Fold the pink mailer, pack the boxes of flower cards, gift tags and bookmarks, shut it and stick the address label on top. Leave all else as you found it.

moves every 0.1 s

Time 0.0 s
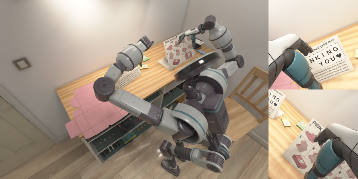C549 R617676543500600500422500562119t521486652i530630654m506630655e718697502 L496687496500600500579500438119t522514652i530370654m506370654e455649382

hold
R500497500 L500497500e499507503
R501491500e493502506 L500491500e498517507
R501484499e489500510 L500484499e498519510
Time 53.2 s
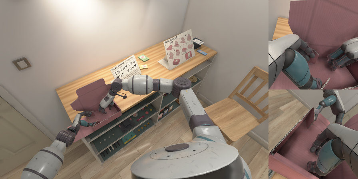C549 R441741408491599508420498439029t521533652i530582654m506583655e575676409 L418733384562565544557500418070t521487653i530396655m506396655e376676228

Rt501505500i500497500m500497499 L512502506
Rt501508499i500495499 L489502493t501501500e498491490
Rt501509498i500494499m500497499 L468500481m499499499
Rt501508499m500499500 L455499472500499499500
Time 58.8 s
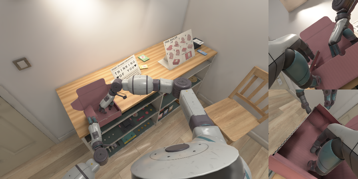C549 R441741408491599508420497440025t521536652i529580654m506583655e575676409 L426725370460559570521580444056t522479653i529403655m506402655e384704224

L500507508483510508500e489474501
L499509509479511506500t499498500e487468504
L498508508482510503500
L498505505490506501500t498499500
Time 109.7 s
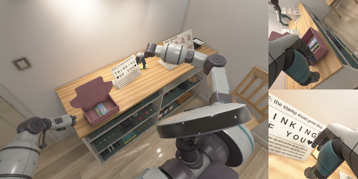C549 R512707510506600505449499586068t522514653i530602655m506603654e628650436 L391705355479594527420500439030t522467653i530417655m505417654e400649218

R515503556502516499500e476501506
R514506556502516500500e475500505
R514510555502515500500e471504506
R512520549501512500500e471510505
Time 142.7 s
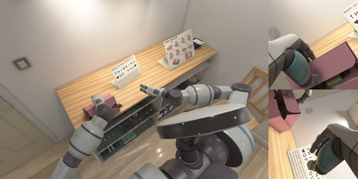C549 R518706436459559570418443500024t521536653i529580655m506580654e676685406 L435708396478593530555537425043t521472653i530409655m506408654e403701266

R531486550473517516500 L501511497511500508500t500497500i500504499m500502500
R529490550477519518500 L503513496511500508500t500497500m500502500
R527490550480520519500 L503512496508500506500i500503500m500502500
R527490550481521518500 L503510497t500497500i500503500
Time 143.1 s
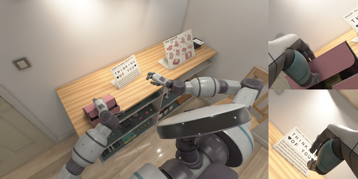C549 R530702457459570558440431541024t521536653i529580655m506580654e683672402 L436712395470586541551551431040t521471653i530411654m506410654e405705259

R527491551481521518500 L502510497i500504500m500502500
R525493548483520516500 L502511497t500498500i500503500
R520494538487517513500 L503514495503500503500t500499500i500501500m500500499
R514496526491512509500 L504516494504500503500i500499500m500499500
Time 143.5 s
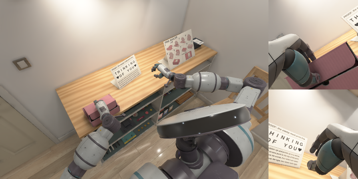C549 R539699474457574551469434568024t521536653i529580655m506580654e684669402 L437716393468584544550554432041t521472653i530411655m506410654e406708256

R506498512496506504500 L504514493496500497500t500499500e500500498
R502500504 L503510495487500491500i500501500e495490510
L503508496483500488500i500501500e494487515
L504508496484500488500t500502500i500499500m500500499e496490515
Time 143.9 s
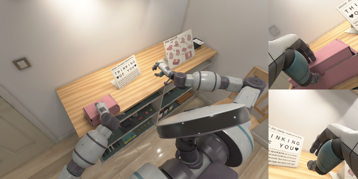C549 R540698476457574551472435571024t521536653i529580655m506580654e684669402 L439720390478593529555537425042t521471653i530410655m506407655e405706258

L503507497486500489500t500505500i500495500m500496500e497492514
L502507498487500491500t500509500i500493500m500494500
L500506499489500492500t500508500i500494500m500495500
L499505500492499494500i500498500
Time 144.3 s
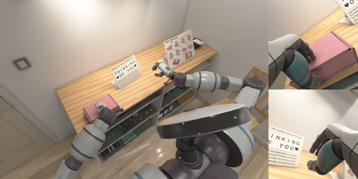C549 R541698476457574551472435571024t521536653i529580655m506580654e684669402 L440723389490599514558517421057t521479653i530403655m506401654e404704263

L499505501495500496500i500499500
L500505500497500498500
L500504500m500501500
Lm500502500
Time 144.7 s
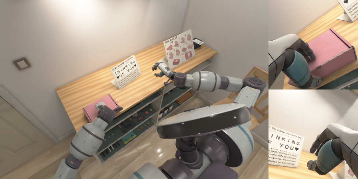C549 R540698476457574551472435571024t521536653i529580655m506580654e684669402 L440724389492599510559513420059t521481653i530402655m506400654e404704265

Lt500501500
hold
L500497500t500498500i500503500m500502500
L501484499t500494500i500506500m500506500
L501470496499504500500t500491500i500509500m500508500
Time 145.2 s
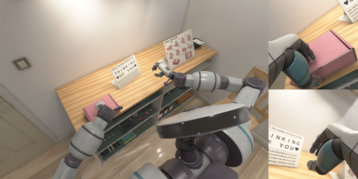C549 R540699476457574551472435571024t521536653i529580655m506580654e684669402 L441720389492599510559513420051t521477653i530406655m506405654e404703265

L500462490499516502500t500489500i500510500m500510500e489474486
L498464485498529505500t500490500i500511500m500510500e486467468
L496471481497540506500t500490500i500511500m500511500e487466456
L495479480497545506500t500490500i500511500m500511500e491469454
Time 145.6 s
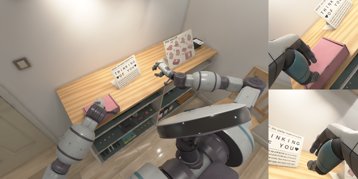C549 R540698476457574551472435570024t521536653i529580655m506580654e684669402 L440707382489599510518512402025t521465653i530420655m506418654e399691256

L494485481497545506500t500492500i500506500m500505500
L494486482498543506500t500497500i500504500m500505500
L494487483498542505500t500501500m500501500
L494487483497542505500t500496499i500505499m500503500
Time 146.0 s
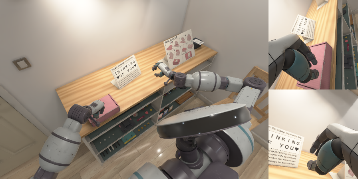C549 R540698476457574551472435570024t521536653i529580655m506580654e684669402 L438701375487598514457507410015t521460653i530426655m506424655e397682242

L494488484497541505500t500498500i500501500
L495490486497535504500t500497499i500502499
L496493489497527503500t500501500i500498500
L498496494498515502500t500501500
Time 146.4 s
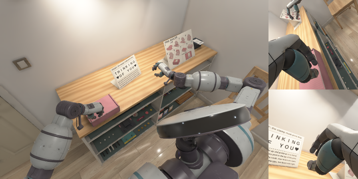C549 R540699476457574551472435571024t521536653i529580655m506580654e684669402 L436697369488598517421501438011t521458653i530427654m506426654e397680243

hold
hold
hold
B500499500
B502497498
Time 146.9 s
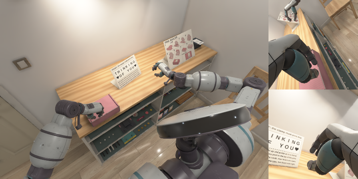C549 R540698476457574551472435571024t521536653i529580655m506580654e684669402 L436697369488598517420500439012t521458653i530426655m506426654e397680244

B504494496
B506490494
B508486493
B509483491
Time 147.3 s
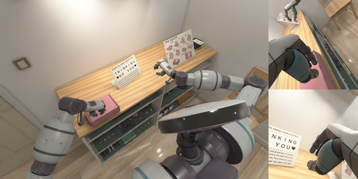C549 R545698480458574552473435571024t521536653i529580655m506580654e688669404 L439697375488598517420500440012t521458653i530426655m506426654e398680251

B511480490
B513477488
B515474486
B516472484
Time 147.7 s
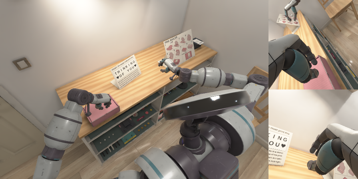C549 R556698490460574554475435572024t521536653i529580655m506580654e696669410 L447697389488598517418500443012t521458653i530426655m506426654e402680266

B517469483
B518467483
B519465482
B520463480
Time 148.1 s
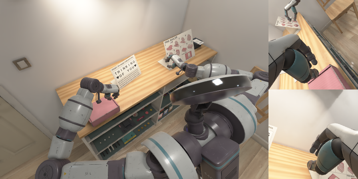C549 R574698505462574555479435573024t521536653i529580655m506580654e709669417 L459697409489598518415500447012t521458653i530426655m506426654e408680289

B521462479
B522461479
B522459478
B522458478
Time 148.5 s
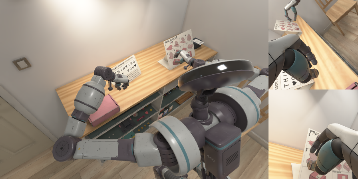C549 R596698521466574558484435574024t521536653i529580655m506580654e726669425 L476697432490598518412500453012t521458653i530426655m506426654e417680315

B523458477
B523459478
B523459478
B522459478
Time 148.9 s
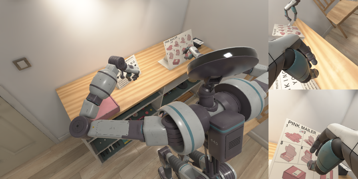C549 R620699537470574560488435575024t521536653i529580655m506580654e743669432 L495697456491598519409500459012t521458653i530426655m506426654e428680343

B522459478
B521461479
B521462480
B520464480
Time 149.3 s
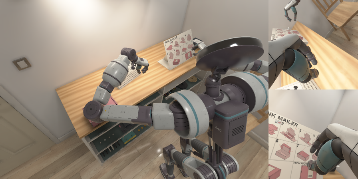C549 R644699550473574561493435576024t521536653i529580655m506580654e761669438 L514697477493598519407500464012t521458653i530426655m506426654e441680368

B519465481
B518468482
B517470484
B515472485
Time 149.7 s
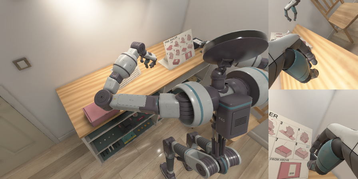C549 R665699560476574563497435576024t521536653i529580655m506580654e776669442 L531697494494598520405500469012t521458653i530426655m506426654e452680389

B514475487
B512478488
B511481490
B509484491
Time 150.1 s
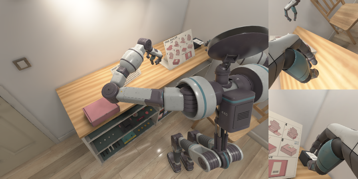C549 R680699566479574564500435576024t521536653i529580655m506580654e786669444 L543697505494598520404500473012t521458653i530426655m506426654e461680403

B507488493
B505491495
B503494497
hold
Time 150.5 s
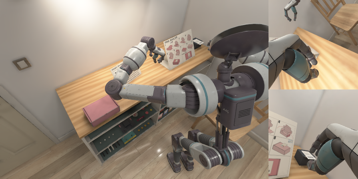C549 R686699569480574564501435576024t521536653i529580655m506580654e790669445 L549697510495598520403500474012t521458653i530426655m506426654e465680409

hold
hold
hold
hold
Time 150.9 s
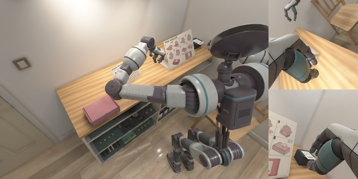C549 R686698568480574564501435576024t521536653i529580655m506580654e791669445 L549697509495598520403500474012t521458653i530426655m506426654e465680409

hold
Rt500499501i500503501
Rt500488503i499515503m500491493
Rt500472503i496531502m501478472
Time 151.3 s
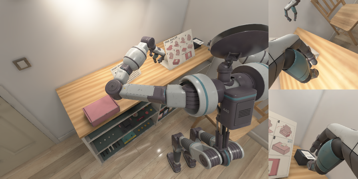C549 R686698568480574564501435576029t521532654i529586656m506577652e791669445 L549697509495598520403500474012t521458653i530426655m506426654e465680409

Rt501463500i494537499m502476453
Rt501465496i494532495m501487452
Rt500477496i497519496m501497471
Ri498508497m501500488
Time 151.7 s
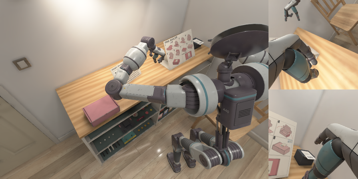C549 R686698568480574564501435576079t522491653i523626654m508555598e791669445 L549697510495598520403500474012t521458653i530426655m506426654e465680409

Rm500500495
hold
hold
R505503512500498500500i499495502
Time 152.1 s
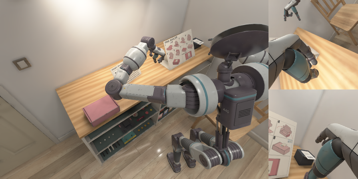C549 R686698568480574564501435576085t521486652i522630653m508555593e791669445 L549697510495598520403500474012t521458653i530426655m506426654e465680409

R510507525500495500500t500504501i499489502
R515512538500493500500t500507502i499486502
R518514545500491501500t500509501i500487500
R520514549500491501500t500510501i500489500
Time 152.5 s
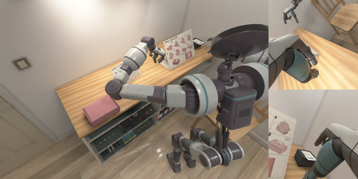C549 R691703582474575561494435576071t522493654i521614655m508555593e789674447 L549697509495598520403500474012t521458653i530426655m506426654e465680409

R520513549500491501500t500510500i500490500
R518511543500492500500t500510499i500490500
R515510537501493500500t500509499i500490500
R513508533501494500500t500509500i500490500
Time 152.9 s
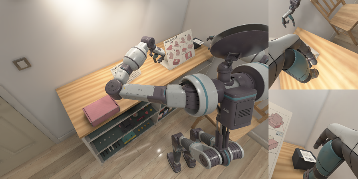C549 R698708600467575558485436575051t522507653i521601655m508555593e785679454 L549697510495598520403500474012t521458653i530426655m506426654e465680409

R511507525500495501500t500509500i501489500
R508503518500497501500t500510500i501489500
R506504513500498500500t500511500i501489500
R505504513500498500500t500511500i501489500
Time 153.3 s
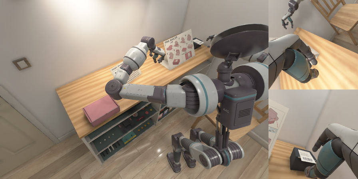C549 R701711608463575556481436574032t522518653i522588655m508554592e782677460 L549697510495598520403500474012t521458653i530426655m506426654e465680409

R506503513500498500500t500510500i501495500
R505504513500497500500t500510500i500496500
R506504513t500510500i500498500
R506503512500498500500t500502499i500494499
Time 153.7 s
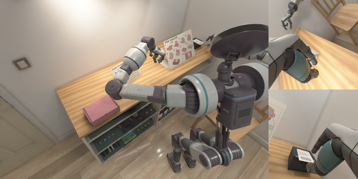C549 R703712614461575554478435573017t522531653i523581655m508554592e781672465 L549697510495598520403500474012t521458653i530426655m506426654e465680409

R505504511500498500500t501510497i502487496m501500497
R506502511t500502500i500501500m500500501
R505503510500498500500i499505501m500500501
R505503509t499497501i499505501e495485509
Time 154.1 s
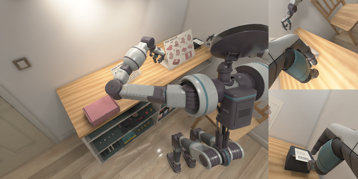C549 R705714618460574553476435572011t522535653i524578654m508554593e778664469 L549697509495598520403500474012t521458653i530426655m506426654e465680409

Rt500508498i501492498m500500498
Rt500501500i500501500m500500501
Rt500505500i500499500m500500499
Rt500497501i499506501m500500501
